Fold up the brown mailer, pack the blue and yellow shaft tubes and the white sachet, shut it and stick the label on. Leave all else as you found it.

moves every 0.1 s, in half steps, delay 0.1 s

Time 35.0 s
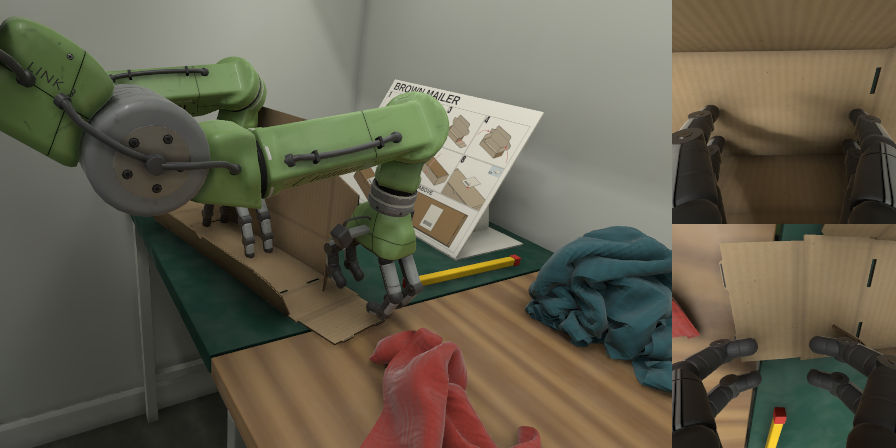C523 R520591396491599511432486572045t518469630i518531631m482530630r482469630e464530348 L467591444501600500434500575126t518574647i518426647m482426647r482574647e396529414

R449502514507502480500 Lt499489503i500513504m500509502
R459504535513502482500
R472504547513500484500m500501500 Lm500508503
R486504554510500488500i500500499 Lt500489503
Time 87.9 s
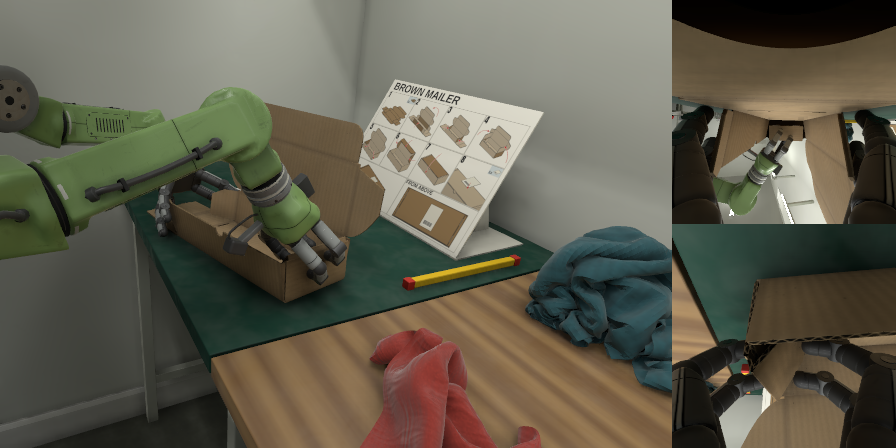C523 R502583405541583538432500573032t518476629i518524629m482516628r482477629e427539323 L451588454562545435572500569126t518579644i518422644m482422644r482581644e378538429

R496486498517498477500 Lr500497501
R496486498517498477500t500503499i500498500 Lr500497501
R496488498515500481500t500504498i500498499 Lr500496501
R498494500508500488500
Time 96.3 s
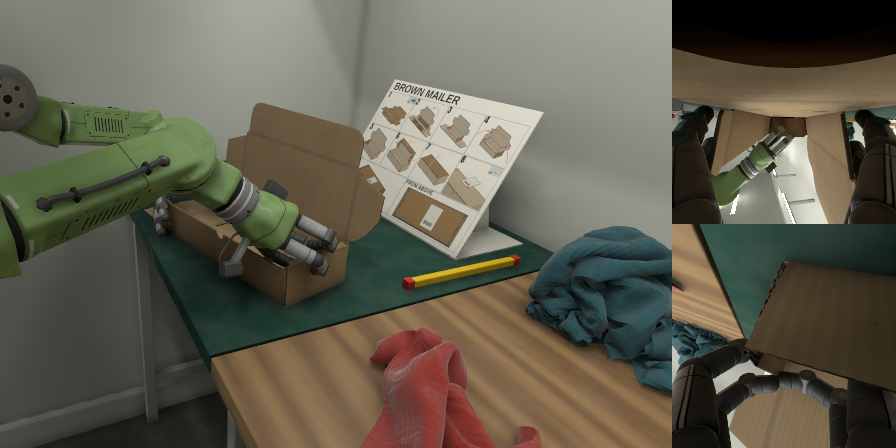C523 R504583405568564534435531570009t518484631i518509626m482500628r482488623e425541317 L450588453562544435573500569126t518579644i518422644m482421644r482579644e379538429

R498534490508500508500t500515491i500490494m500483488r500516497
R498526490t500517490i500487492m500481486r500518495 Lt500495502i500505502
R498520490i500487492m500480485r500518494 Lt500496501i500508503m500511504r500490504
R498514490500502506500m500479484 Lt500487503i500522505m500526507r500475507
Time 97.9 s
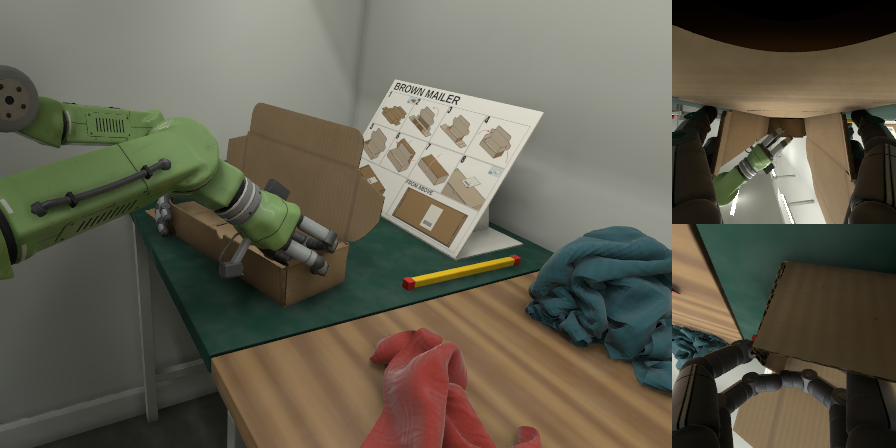C523 R504582405566565538434526570007t517486631i518509627m482502630r482490625e423541315 L451588454562544435572500569126t519575646i518425646m482425645r482577645e378538429

R504514492500492504500 Lm500504502r500492503
R506516490500496504500
R508520488 Lt500501500r500493503
R508524488 Lt500501500m500505502r500493503
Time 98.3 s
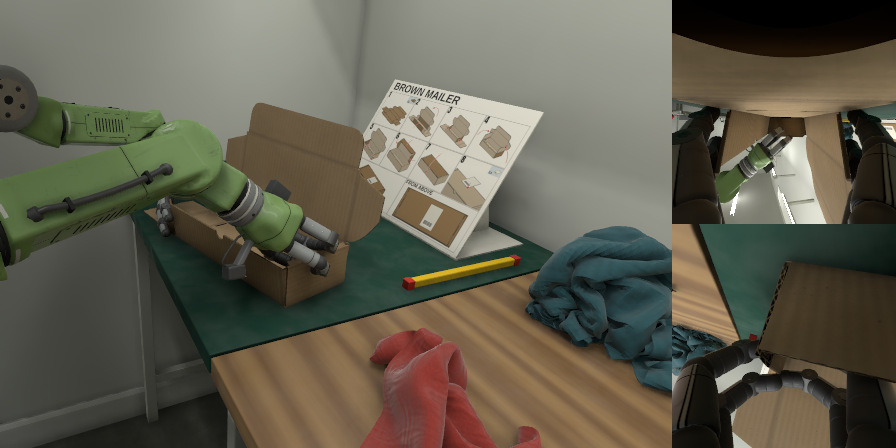C523 R504582404564565541431525568007t517487631i518509627m482502630r482491625e422540314 L451588454562544435572500569126t519572647i518427647m482426646r482575646e378538429

R508526488
R508528488 Lr500493502
Lm500505502
hold
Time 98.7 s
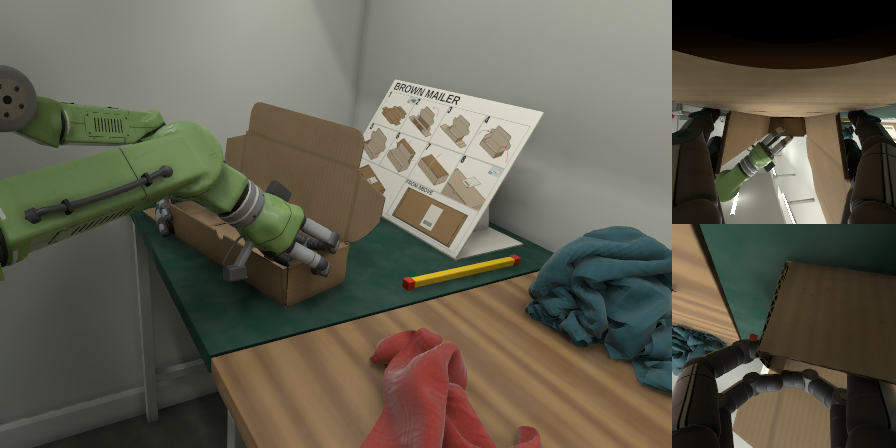C523 R505582404564564542431525568006t517487631i518510627m482503630r482491625e422540315 L450588454562544435572500569126t519573647i518427647m482426646r482573647e378538429

Lm500506502
hold
hold
L506502496500498500500t500498501i500503501
L510502494500496500500t500494502i500509503m500511504r500490503
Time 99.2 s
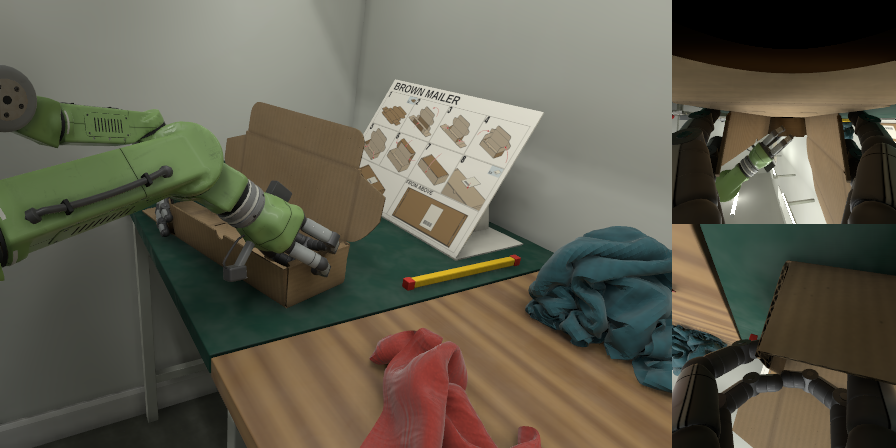C523 R505582404564564542431525568006t517487630i518510627m482503630r482491625e422540315 L450588453562544435572500569126t519573647i518427647m482426646r482573647e378538429

L512502490500494500500t500490503i500515504m500517505r500484504
L512502490m500517505
L510502492500496500500i500510503m500516505r500487504
Lt500499500i500507502m500513504r500489503
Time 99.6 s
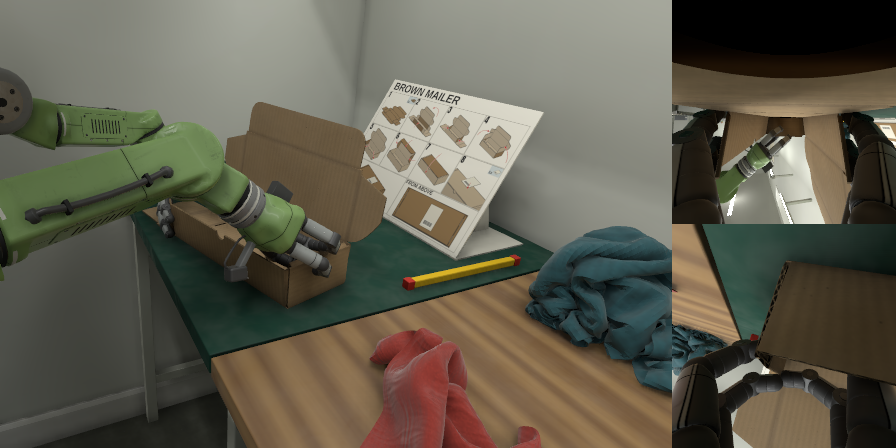C523 R505582404564564541431525568006t517487631i518509626m482503630r482491625e422540315 L451588453563544437571500571118t518566649i518432648m482426646r482571647e378538427

L510502494t500505499i500499500m500505502r500497502
hold
Lt500505498i500498499m500504501r500497501
Lt500502499i500499500m500505502
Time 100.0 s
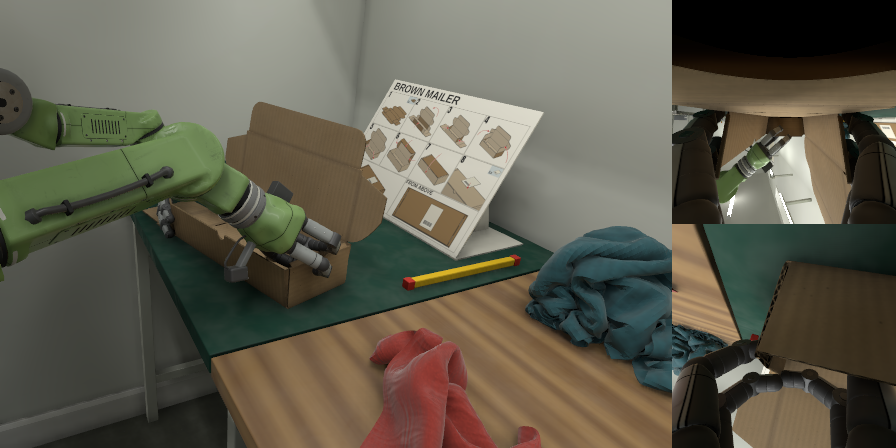C523 R505582404564564541431525568006t517487631i518509626m482503630r482491625e422540315 L451588453564544437571500571122t518569649i518431648m482425646r482573647e378538427

Lt500499500i500503501m500508503r500493502
Lt500502499i500499500m500504502r500498501
Lt500508496i500492496m500498498r500506497
Lt500512494i500488494m500493496r500510495
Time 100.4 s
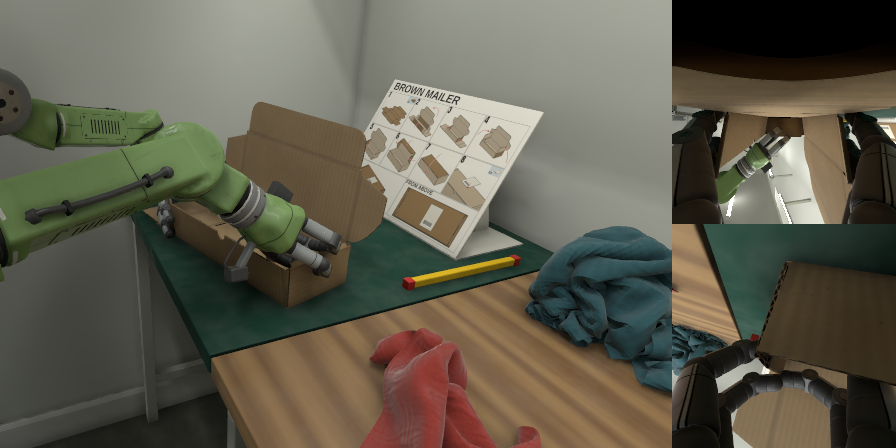C523 R505582404564564541431525568006t517487631i518509626m482503630r482491625e422540315 L451588453564544437570499571124t518570648i518430648m482425645r482572647e378539427

Lt500510495i500487493m500492496r500511495
Lm500493497r500508496
Li500497498m500495498r500503498
hold
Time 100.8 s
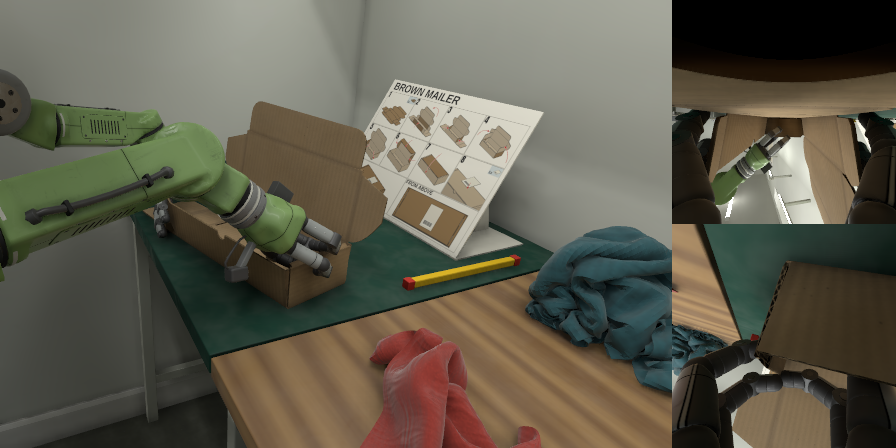C523 R505582404564564541431525568006t517487631i518509626m482503630r482491625e422540315 L451588453564545438570499571126t518582642i518418642m482417641r482583642e378539426

R502528492 Lm500499499
Lm500501500
hold
Lm500502501
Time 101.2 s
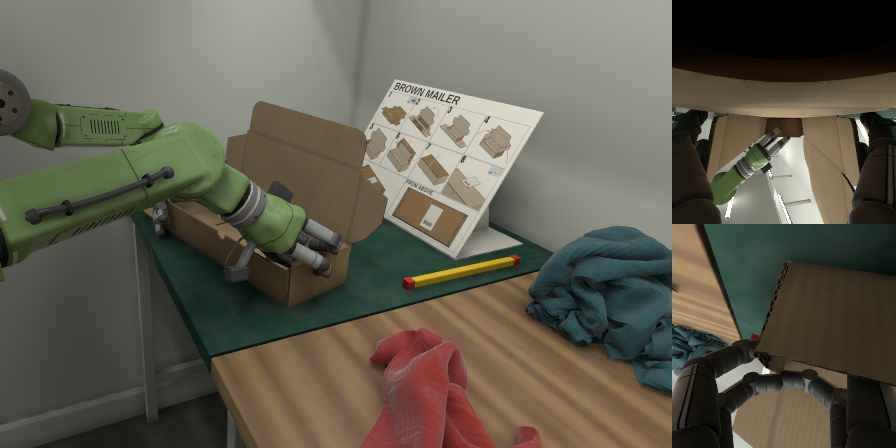C523 R505582404564564541431525568006t517487631i518509626m482503630r482491625e422540315 L451588453564545438570499571126t518583641i518417641m482415640r482583641e378539426

hold
L510500488500498502500m500502501
L513498484
L513498480502498502500m500502501
L515500481502498502500
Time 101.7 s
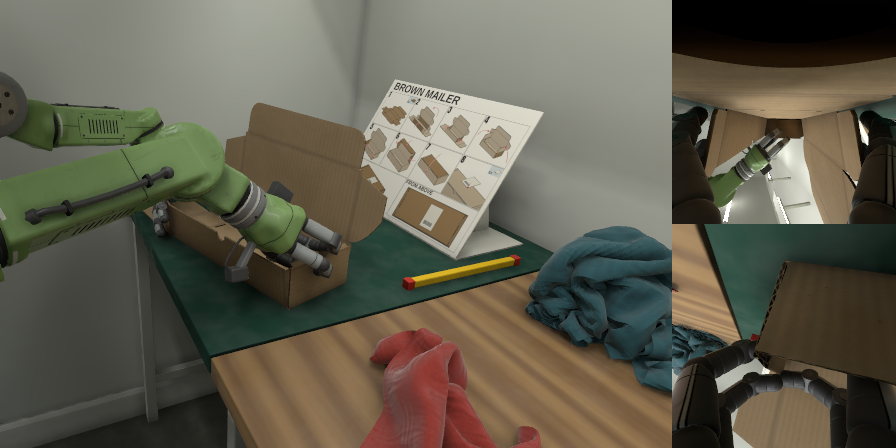C523 R505582404564564541431525568006t517487631i518509626m482503630r482491625e422540315 L451588452564546439569499572126t518583641i518417641m482416641r482583641e377539425

L515502483m500502501
hold
hold
Lm500502501
R502522492498500506500t501508495i500493496m500487492r500508497 Lt500494503i500505503m500499500r500496503
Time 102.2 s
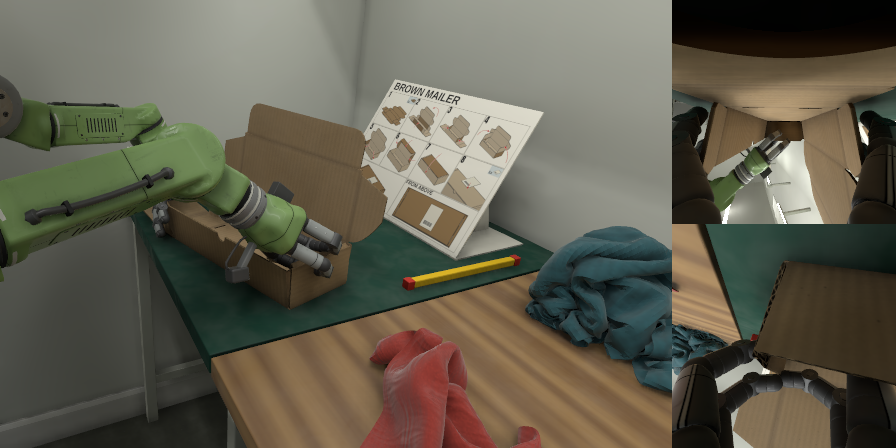C523 R505582404564564541431526568006t517487631i518509626m482502630r482491625e422540315 L452588451563549440569499572126t518583641i518417641m482417641r482583641e376540423

R506512490498496506500t500501500i500499500m500499500r500501500 Lt500489505i500511505r500491506
R508504490502496508500t500499500i500501500m500501500r500499500 Lt500489505i500511505r500490506
R506500494506498510500t500499500i500502500 Lt500498501i500504502m500508504r500495502
R502496500510500512500t500499499i500502500m500502500r500498500 Lt500502499i500503501m500511505r500495501
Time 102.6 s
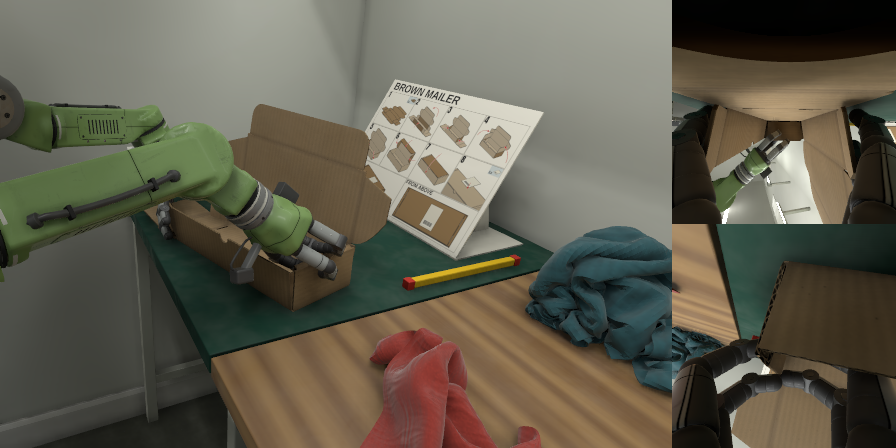C523 R507582403561566544428522566009t518484632i518510627m482504630r482490625e421540315 L453588450564548440569500572126t518573646i518426646m482415640r482577645e377540423

R498494504512500512500t500498499i500503500m500502500r500498501 Lt500498501i500506503m500515507r500492503
R498492506512500512500t500493499i500510501m500512500r500489503 Lt500495503i500509504m500514506r500490504
R498492506512500512500t500492498i500515502m500518500r500486504 Lt500492503i500511504m500514505r500488504
R498492506510500508500t501494498i500516503r500485505 Lt500491503i500512503m500516506r500486505
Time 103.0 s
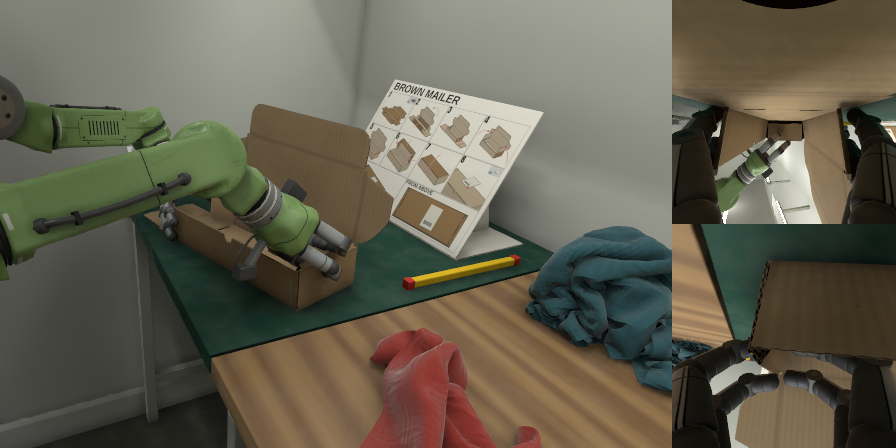C523 R507581404555568549427510567023t518477632i518516627m482509630r482485626e421540316 L453588450564547439569500572123t518571647i518432648m482426646r482572647e377540423

R498490504510500506500i500513503r500492503 Lt500492502i500512503m500516505r500486504
R500492502508500504500t501496503i500495500m500490498r500506500
Rt500505501i500480494m500479492r500518494 Lt500497501i500509502m500507502r500492502
Rt500512497i500471487m500473486r500525488 Lm500505502
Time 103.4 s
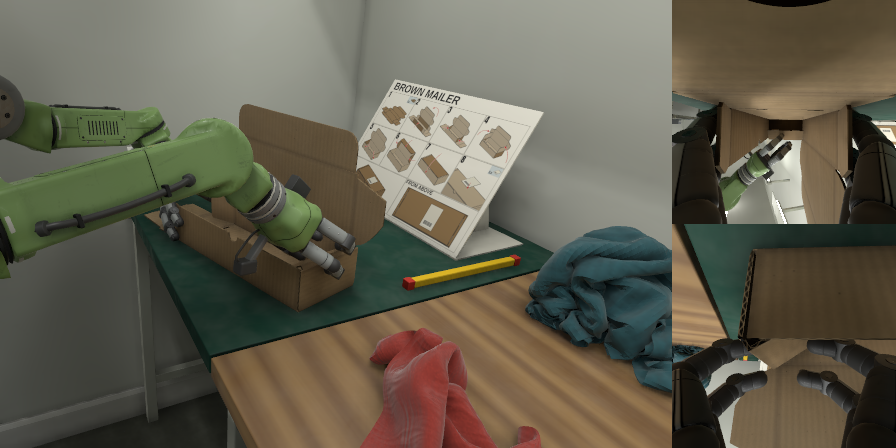C523 R506579405552567553426503568039t519471632i518526630m482517630r482478630e420540316 L453588450564547439569500573114t518565649i518435649m482434649r482566649e376540423

R498500498t500511497i500481491m500483491r500516492 Lt500499500i500506501m500503501r500495501
Rt500510494i500490499m500490498r500509498 Lt500500499i500504501m500501501r500497501
Ri500501507m500493501r500507501 Lt500502499i500501500m500499500r500500501
Rt500506495i500503507m500495501r500505501 Lt500503499i500499500m500497499r500502500
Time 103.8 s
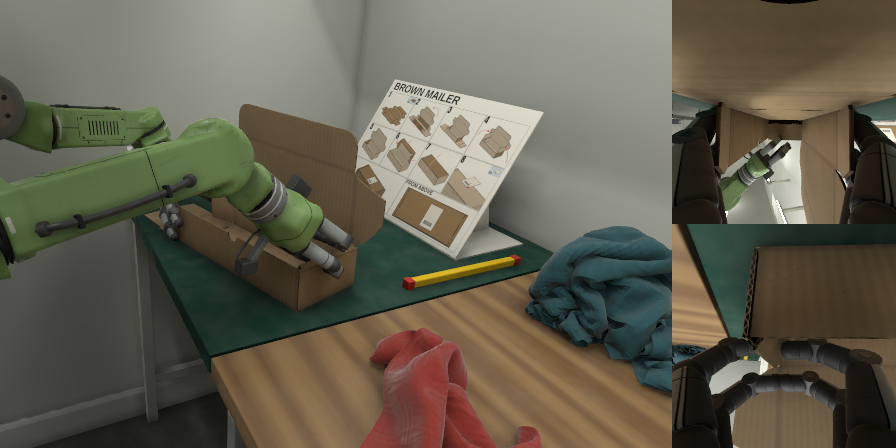C523 R507579405552567553426503568013t519476631i518505623m482502625r482490626e420540316 L453588450564547439569500572116t518566649i518434649m482432649r482567649e376540423

Rt500503497i500505505m500497500r500503500 Lt500503500i500498500m500496499r500502500
Rt500500499m500499500r500501500 Lt500503499i500497499m500498499r500501499
Rt500499500i500503501m500500501r500500501 Lt500504499i500496499m500497499r500502499
Rt500499501m500501501r500499501 Lt500499500i500502500m500504501r500497501
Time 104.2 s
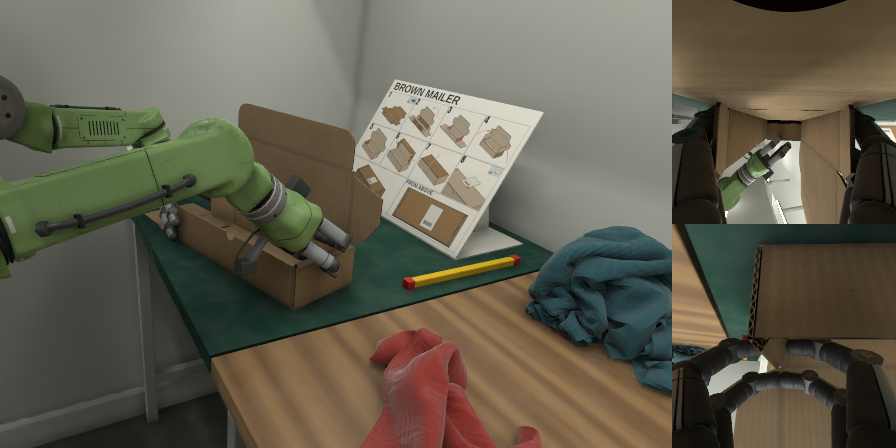C523 R506579405552567553426503568017t519477629i518510629m482502628r482490629e420540316 L453588450564547439569500573121t518570648i518432649m482428648r482570648e376540423

Ri500502501m500501501 Lt500495502i500507502m500509503r500492503
Rt500504500i500497500m500496500r500504500 Lt500493502i500510502m500512503r500488503
Rm500496500r500504500 Li500510502m500511503r500489503
Rt500504500m500497500 Lt500495501i500510502
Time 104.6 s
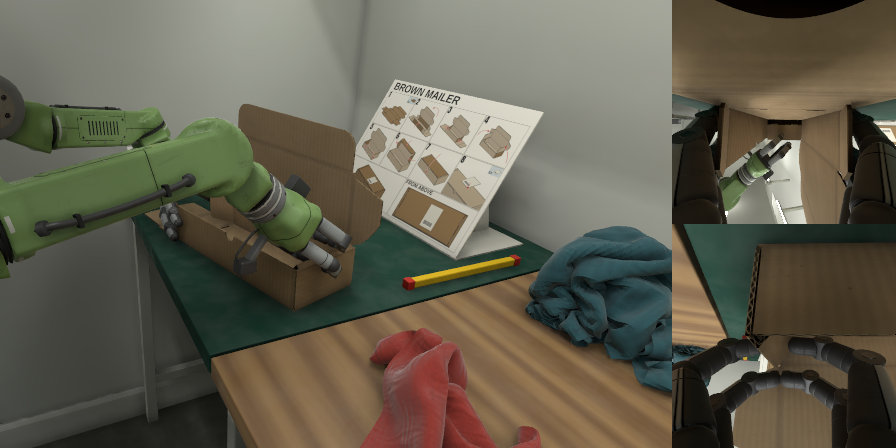C523 R506579405552567553426503568019t519476630i518511630m482503630r482489630e420540316 L453588450564547439569500573117t518567649i518434649m482433649r482567649e376540423

Rm500498500r500502500 Lt500496501i500509502m500505502
L500500498500500500500t500497501i500508502r500493502
Lt500499500i500504501m500501500r500497501
R498502500 L500500500t500501500i500501501m500499500r500500501 B500499501
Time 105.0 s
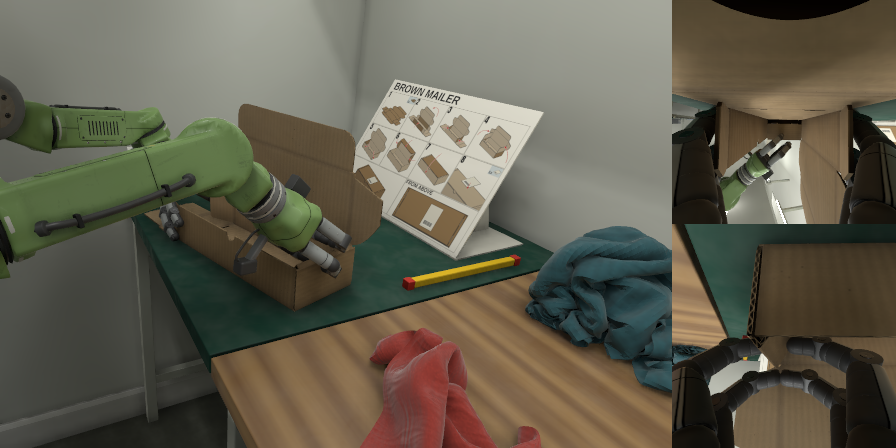C523 R506579405552567553426503568017t519477631i518510630m482503631r482489631e420540316 L453588450564547439569500573116t518567649i518434649m482433649r482567649e376540423

R496502502i500498500 L500500502t500502499i500499500m500497499r500501500 B500497502
R494500502500502500500 L498500504t500503499i500498500m500496499r500502500 B500494504
R492500504 L496500506500502500500m500499499 B500491505
R490502504502504500500 L496498508500504500500 B499489506
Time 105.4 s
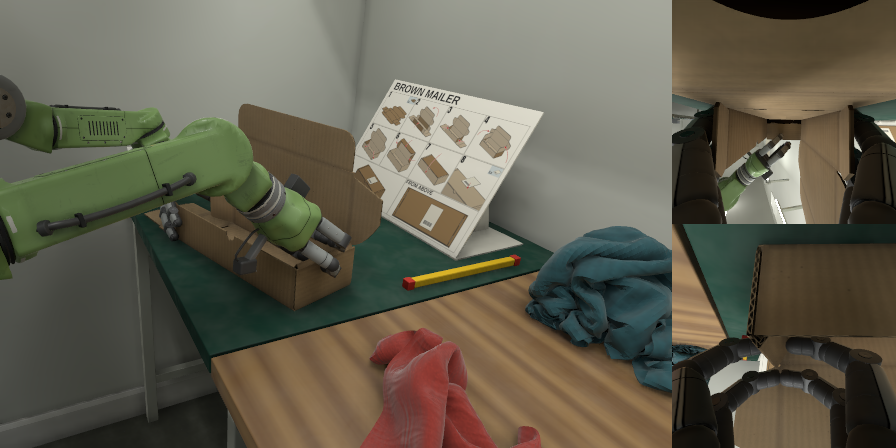C523 R506579405552567553426504568017t519477631i518510631m482502631r482489631e421540315 L453588450565547440568500573121t518569648i518432649m482430648r482570648e377540422

R490502504 L496498508i500501500m500502501r500497500 B499488507
R488500504500504500500 L494500510502504500500t500497501i500506501m500506502r500493502 B500487508
R486500505500504500500 L494500512t500495502i500507502m500508503r500491503 B500486509
R486502507500504500500 L494500514500504502500i500508502m500509503r500491503 B499484509
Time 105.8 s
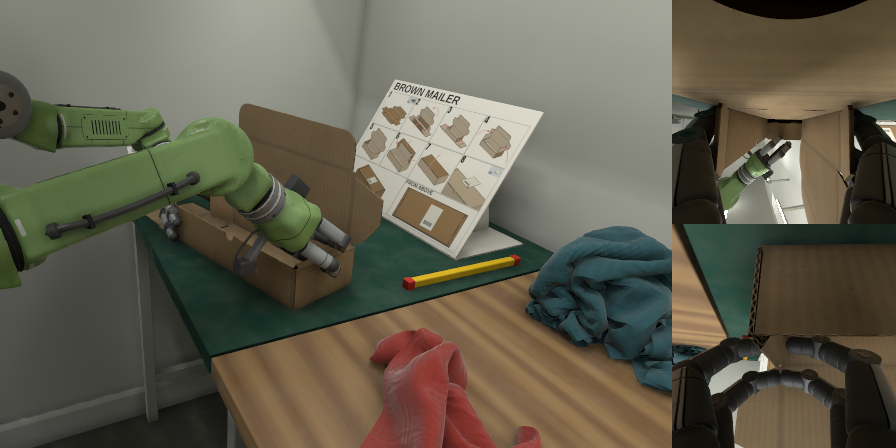C523 R506579405552567553427503568016t519478631i518510631m482502631r482489631e426540311 L453588450564547439569500573120t518569648i518433649m482431648r482569648e380539421

R486502507500504500500 L494500514500504500500i500507502m500507502r500493502 B499484510
R486500505500504500500 L494500512500504500500t500496501i500508502m500508502r500491502 B500484510
R486500505500504500500 L494500510502504500500t500495501i500510502m500508502r500490502 B500485509
R488500508 L494500510m500506502 B499486508
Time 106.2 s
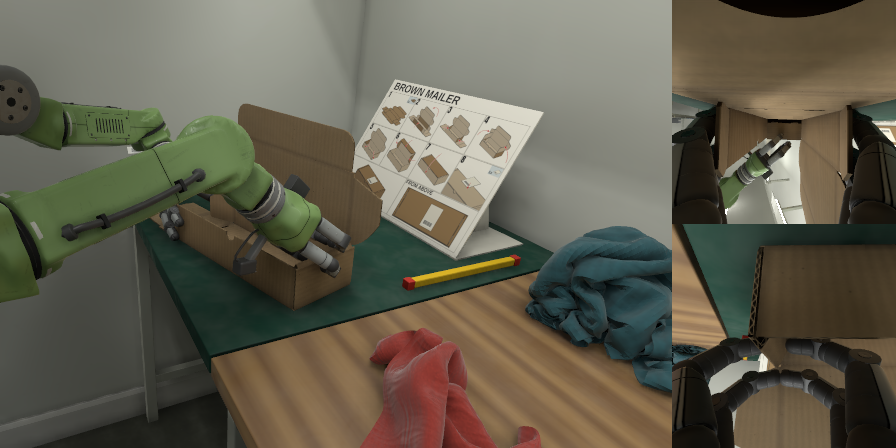C523 R506580405552567553426503568016t519478631i518509631m482502631r482489631e432540307 L453588450564547439569500573117t518567649i518434649m482434649r482567649e383537421

R488500506502504500500 L496500510500502500500t500497501i500508502m500505502r500493502 B499487507
R490500504 L496500508500502500500t500499500i500505501m500503501r500495501 B499489507
R492500504500502500500 L496500506502502500500t501500500i500503501m500501501r500498501 B500491506
R494500504 L498500504502502500500i500502501m500501500r500499501 B500493504
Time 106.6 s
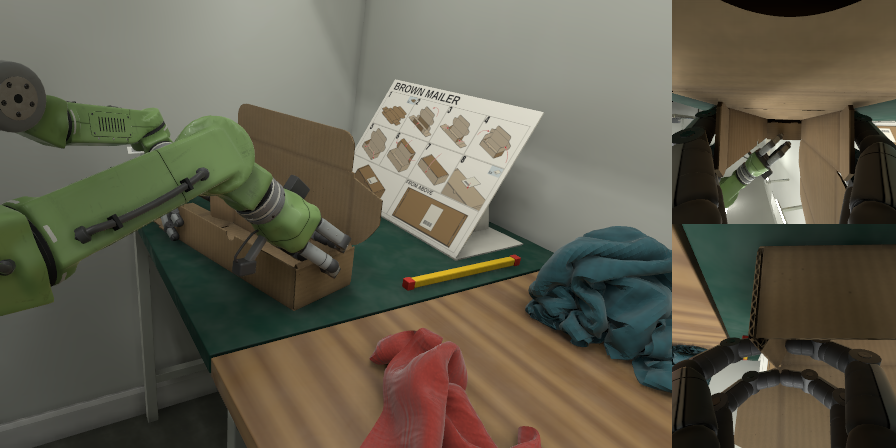C523 R506580405552567553426503568016t519478631i518509631m482502631r482489631e437540303 L453588450564547439569500573117t518567649i518434649m482433649r482567649e386535420

R494500504 Lt500501499i500501500m500498499r500500501 B500495503
L500500500500500500500t500502499i500499500m500498499r500501500
Lm500497499
Lt500502500i500498500
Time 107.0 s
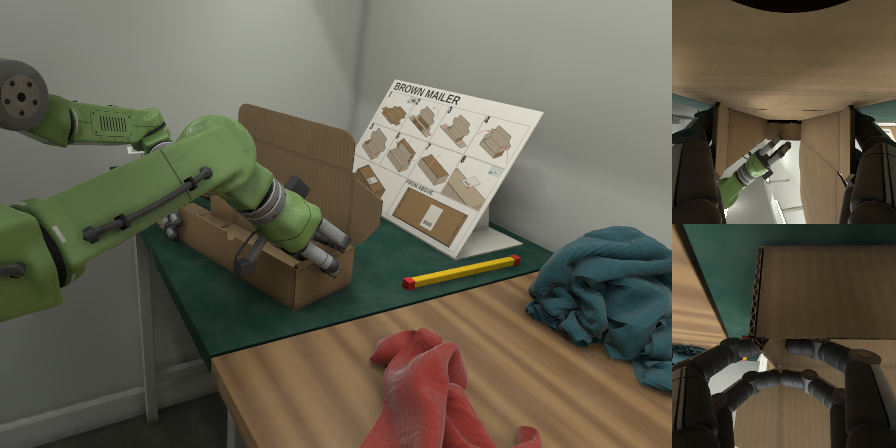C523 R506580405552567553426503567015t519478631i518509631m482502631r482489631e439540303 L453588450564547439569500573120t518568648i518433649m482431648r482570648e387535420

hold
Li500500499m500501501
Lt500496501i500507501m500508502r500492502
Lt500492502i500512503m500513504r500487504
Lt500491502i500514503m500516504r500485504
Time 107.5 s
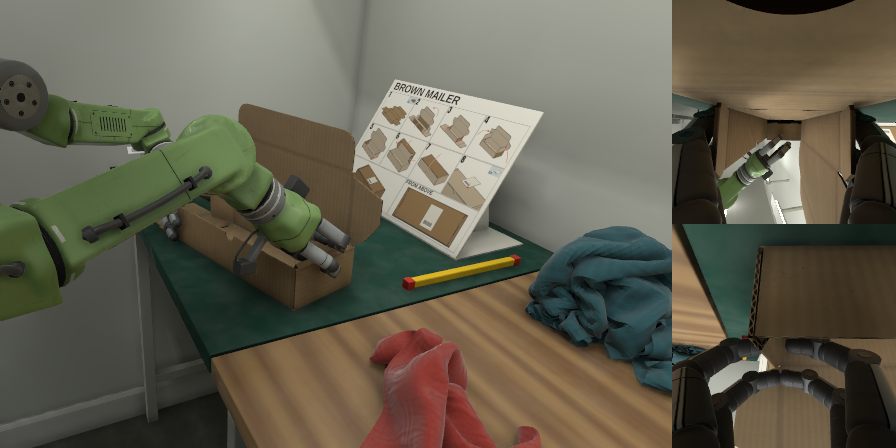C523 R506580405552567553426503567016t519477631i518509631m482502631r482489631e439540303 L453588450564547439569500573121t518569648i518433648m482430648r482569648e387535419

Lt500498501i500506502m500505502r500494502
Lm500502501
Li500504501r500496501
R502498498t499504499i500497498m500495498r500505498 L500498498t500499500i500503501m500502501r500497501
R512496496t499510496i500490494m500488493r500512493 Li500501500m500501500r500499500
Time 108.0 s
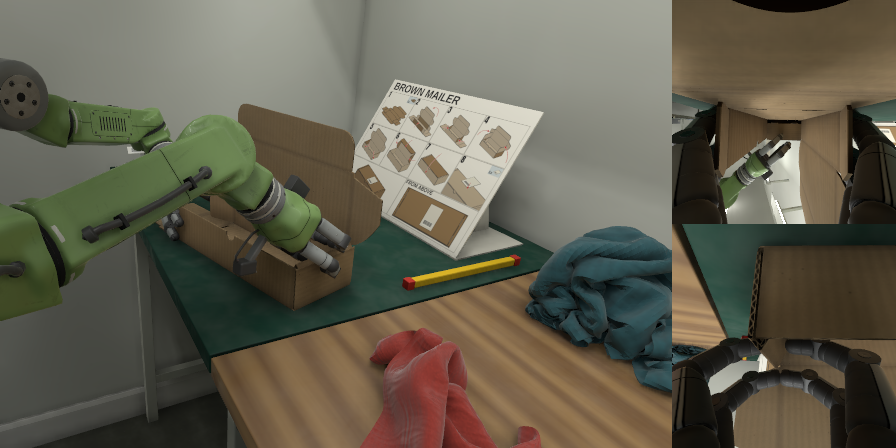C523 R506580405552567553426504567016t519477631i518509631m482502631r482489631e439540303 L453588450564547439569500573117t518567649i518434649m482433649r482567649e387535419

R520494495t500515493i500483488m500482486r500520487 Lt500501500i500499500m500501500r500501500
R516494495t500511495i500485490m500484488r500517489 Lm500500501
R508498494t500506499i500489495m500488493r500514493
R504498494t500505499
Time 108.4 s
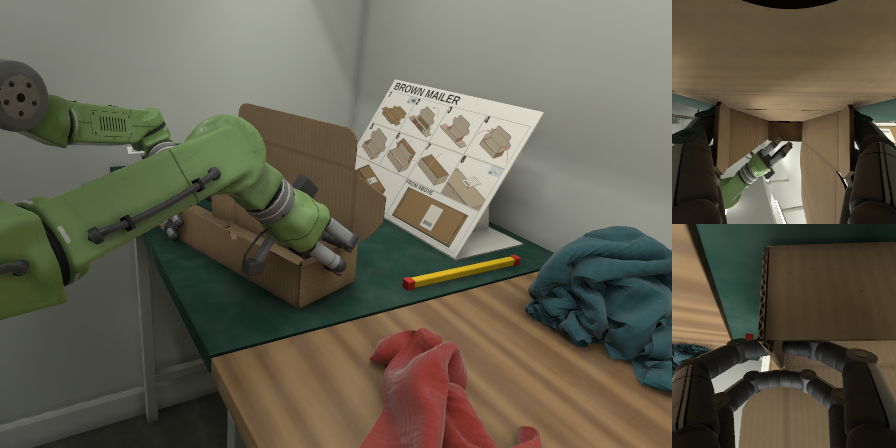C523 R509579404552567553426503567006t519484629i518506629m482501630r482491631e439540304 L453588450564547440569500573119t518568649i518433649m482432649r482569648e387535419

R502498494i500489494r500514493 Lm500501500
Rt500507497i500487491m500486491r500516491 Lm500502500r500498501
Rt500506497i500489492m500488492r500514492
hold
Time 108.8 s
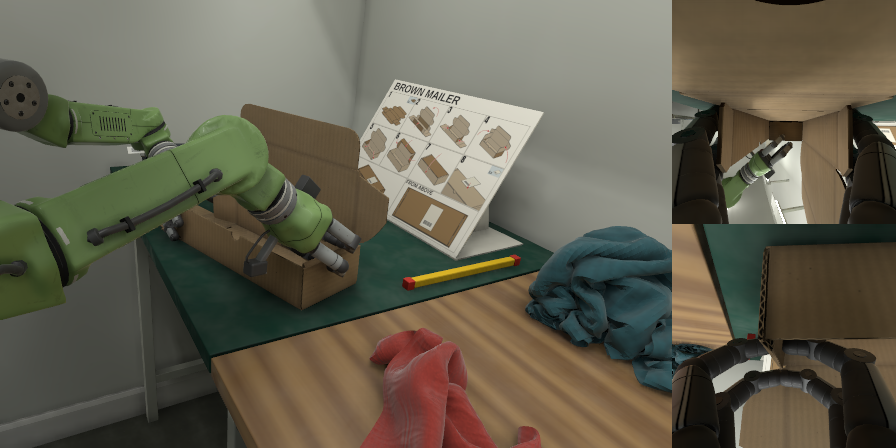C523 R509579404552567553426503567006t518484630i518506630m482501631r482491631e439540303 L453588450564547440569500573119t518568649i518433649m482432649r482569649e387535419

Rt500505498
L498500498r500498501
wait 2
Lr500497500
R500498496
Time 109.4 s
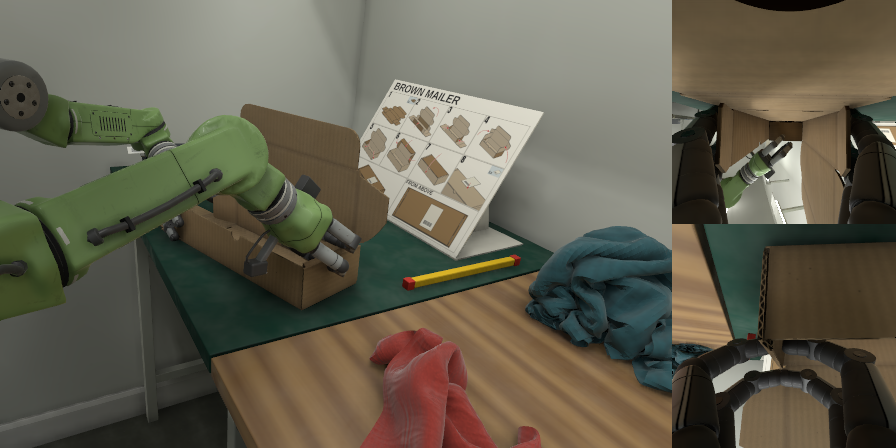C523 R510579404552567553426503567006t518483631i518506630m482501631r482491631e439540303 L453588450564547440569500573119t518568649i518433649m482433649r482569649e387535419

R500498494i500488491 Lm500500499
hold
Rt500507497i500486488m500485489r500517490
Rt500509496i500483486m500483487r500519488
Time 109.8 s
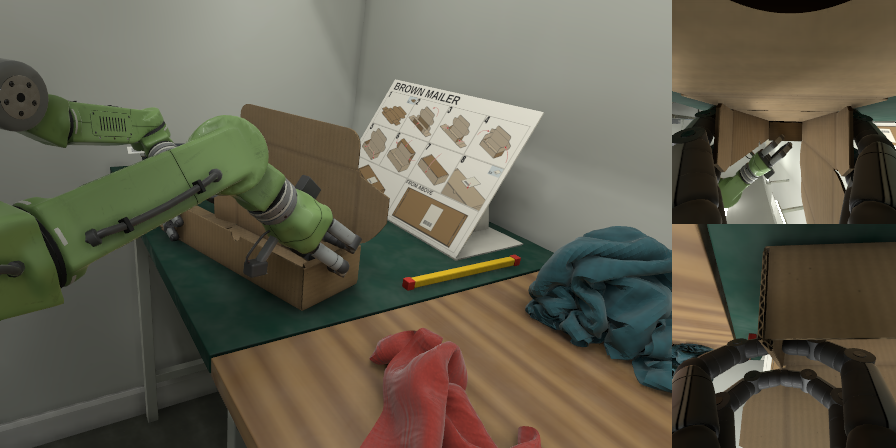C523 R510579403552567553426503567006t518484631i518506630m482501631r482491631e439540303 L453588450564547439569500573119t518568649i518433649m482433648r482567649e387535419

Ri500482485m500482486r500520487 Lt500499500m500500501
R504502498500500498500t500507497i499484487m500484488r500518488
R508504498500498494500t500506498i499486488m500486490r500516490 Lr500500501
R508504498498496490500t500504500i499488491m500488493r500513493
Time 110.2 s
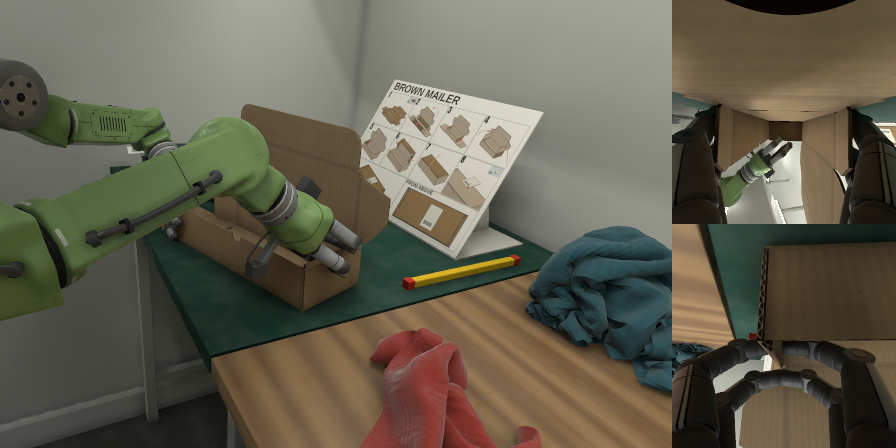C523 R510579403552566554426504567006t518484630i518505630m482501631r482491631e439540303 L453588450564547439569500573119t518568649i518433649m482432649r482567649e387535419

R502502498497498486500t500503499i499491493m500490494r500511494
R498504500495500482500t500502499i500493495m500492495r500509495
R496506500493498480500i500495496m500493495r500509495 Lr500500499
R496510500491498484500i500496497m500493496r500508496
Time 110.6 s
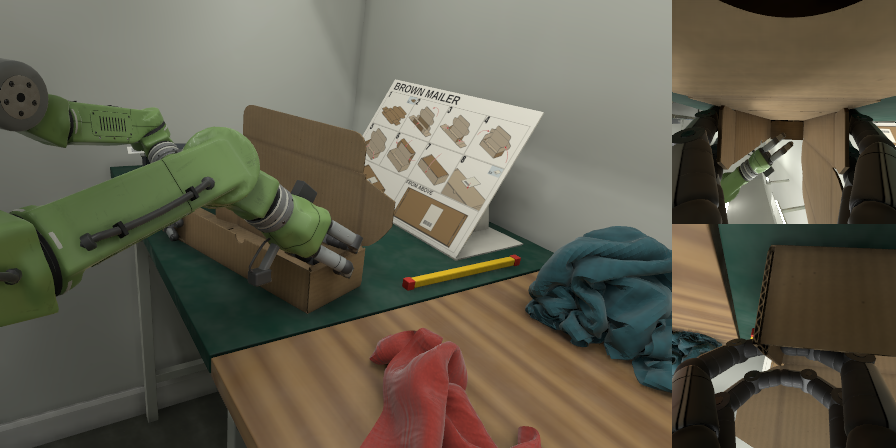C523 R511580404559562552426514566007t518482631i518505629m482502631r482491632e439540302 L453588450564547439569500573119t518568649i518433649m482432649r482568649e387535419

R498514500488500490500t500503499i500496498m500493496
R500516498488502494500m500494497r500507497
R500518498488502498500i500497500
R500518498488502500500 Lr500500501
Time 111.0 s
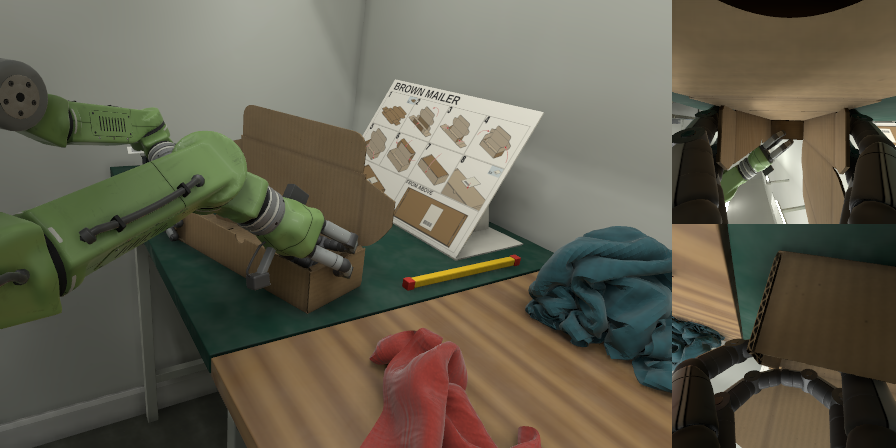C523 R511581404563561548428525564008t518481632i518505628m482502632r482491632e440541303 L453588450564547439569500573119t518568649i518433649m482432649r482568648e387535419

R502522496488504504500
R502528496490504506500i500498500r500506498
R502530496t500503498 Lm500501500
R500532494r500506499
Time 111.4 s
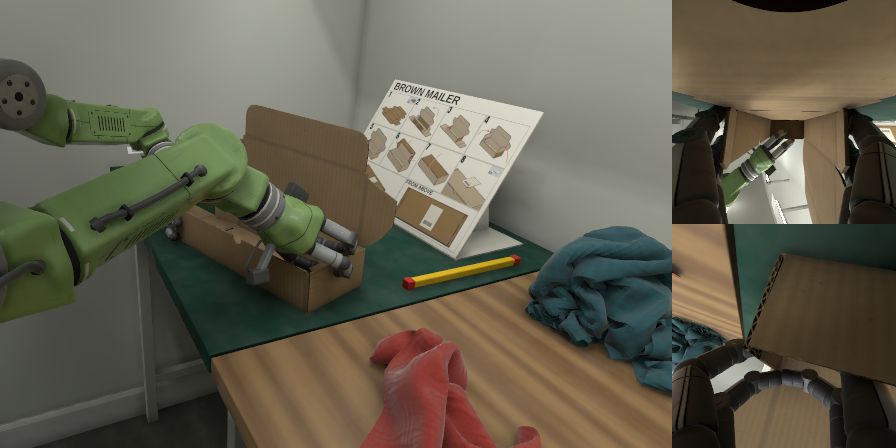C523 R511582404564564543429529564008t518481632i518505629m482503632r482491630e442541306 L453588450564547440569500573119t518568649i518433649m482432649r482570648e387535419

R502534494m500494497r500506499 Lm500502500r500497501
R502536494 Lr500496501
R502540492 Lm500502500
R502540492 Lr500495501
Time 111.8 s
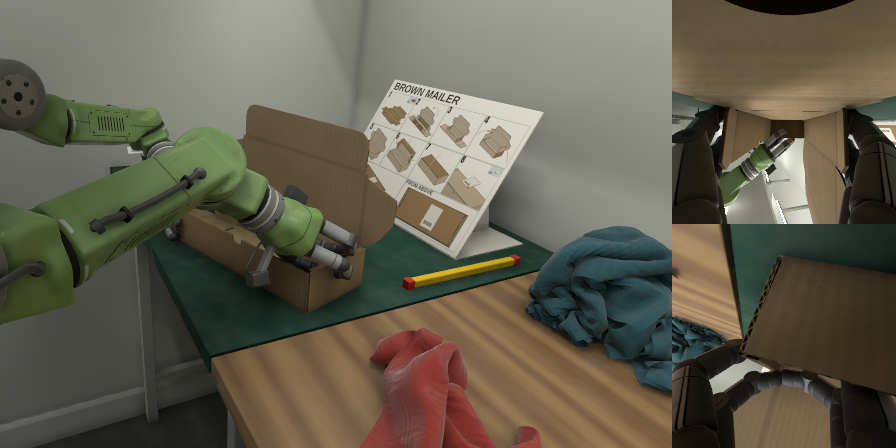C523 R511583404564563543429529564008t518480631i518504629m482503631r482491629e442541306 L453588450564547440569500573119t518568649i518433649m482433649r482570648e387535419

R500542492
hold
Lr500495501
Lm500502501
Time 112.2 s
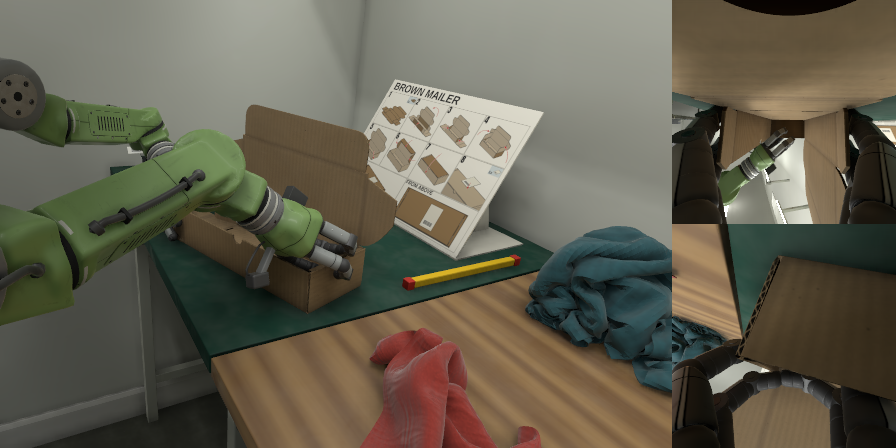C523 R511583404565563543429529564008t518480631i518504629m482502631r482491629e442541306 L453588450564547440569500573118t518568649i518433649m482433649r482569648e387535420

hold
Lt500501500
Lr500495502
Rt500505498
Rt500509496i500493496m500488493r500513496
R502540492494502510500t500515492i500486490m500481487r500520490 Lr500494502
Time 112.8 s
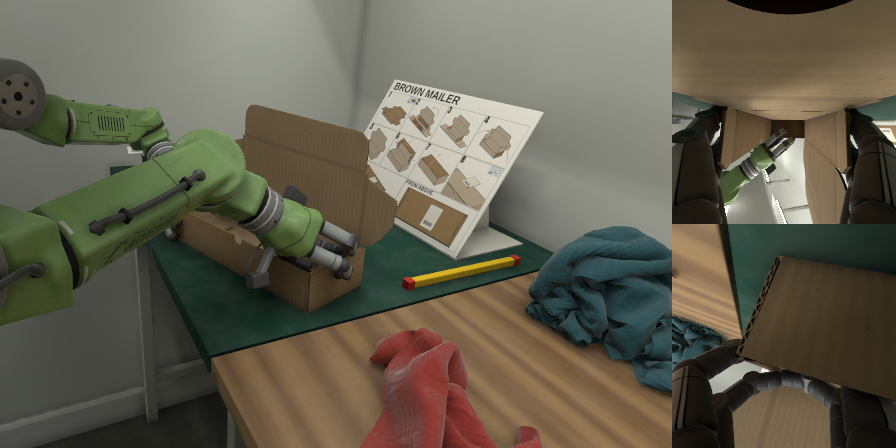C523 R511583404565563543429529564008t518480631i518504629m482502631r482491629e442541306 L453588450564547439569500573119t518568649i518433649m482433649r482569648e387535420

Rt500518489i500481485m500477481r500525485
Rm500477482
R500542492 Lr500494502
Rt501517490m500478484r500525486 Lm500503501
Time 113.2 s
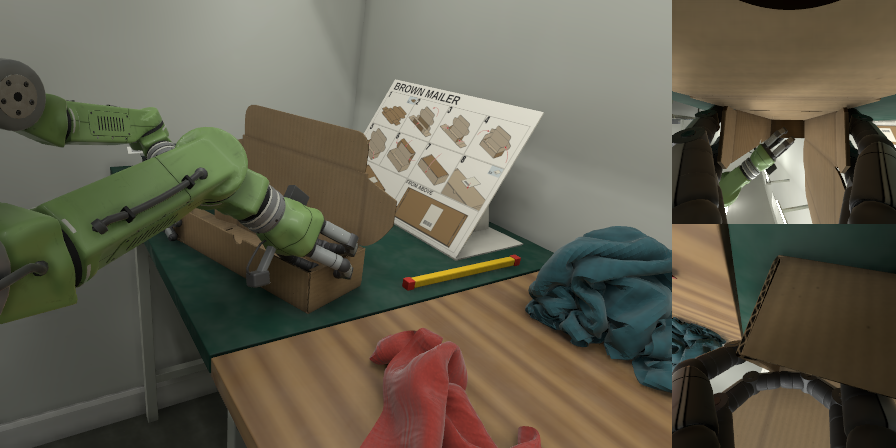C523 R511583404564564543429529564007t517481631i518504629m482501629r482491628e442541307 L453588450564547440569500573120t518569649i518433649m482433649r482569649e387535420

R500544492i500481486
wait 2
R502534490496502512500t500512494i500487491m500485490r500517492
R504522490497502516500t500503499i500496498m500496498r500505499
R504512490499502516500t500499500i500501500m500499500r500500501 Lr500494502
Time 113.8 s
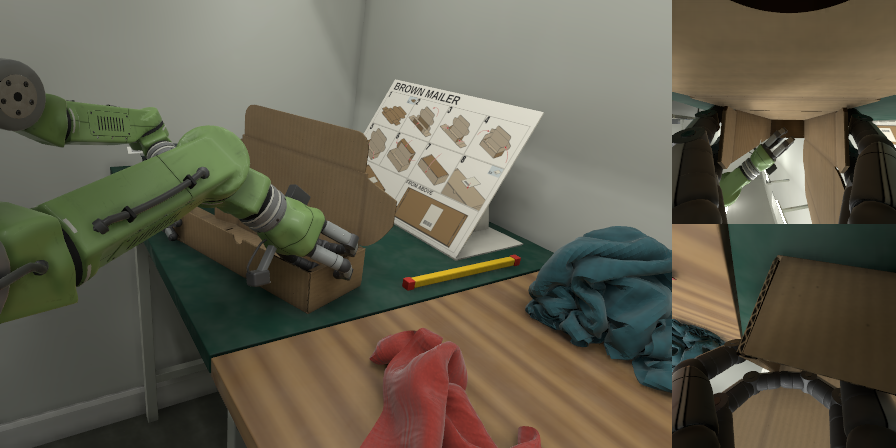C523 R511583404562565543428527564007t518481631i518504629m482501629r482491628e442541307 L453588450564547440569500573120t518569649i518433649m482433649r482568649e387535419

R504502490501502514500t500498499m500501500r500498500
R504492490503504514500t500498500i500502500r500497501 Li500501500
R504484492504502512500t500497499i500503499m500501499r500496500 Lm500504501
R502484494t500495500i500510500m500508500r500493501 Lm500505502
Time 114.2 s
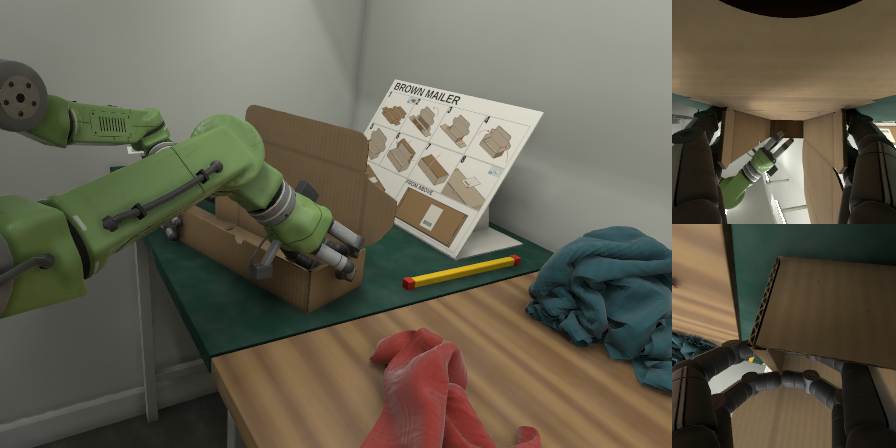C523 R512582403557570543427519565012t518479631i518506630m482503630r482489628e442541307 L453588450564547440569500573121t518568649i518432648m482432649r482567650e387535419

R500492496502500502500t500493501i500519500m500519501r500490502 Li500502501r500497501
Rt500497501i500517501r500490502
Rt500501500i500510501
Rt500504499i500502500 Lm500505501
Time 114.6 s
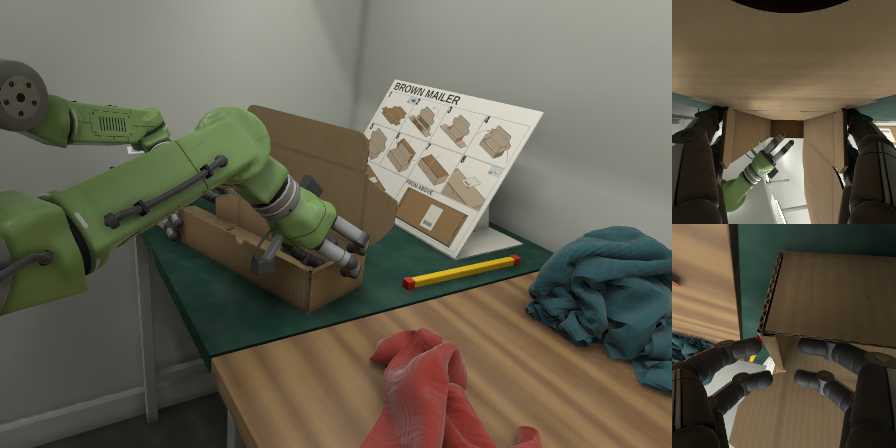C523 R512580403555571544426517565034t518473632i518523630m482519630r482479630e441540307 L453588450564547439569500573120t518568649i518433649m482432649r482567649e387535419

hold
Ri500499500m500501500 Lm500505501r500497500
Lm500505501
R500500498t501505500i500498500m500497500r500503500
